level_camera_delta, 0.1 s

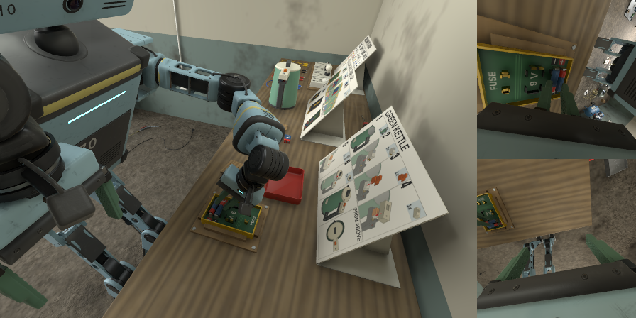R -191 275 156, 1 100 0, -31 1 -95, 110. L -25 502 427, -49 86 17, -81 -52 28, 18. Base. Camera 560, 2 63 78, 100 -4 0

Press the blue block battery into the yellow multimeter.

R500500500 L513478516500499498500 B500500500
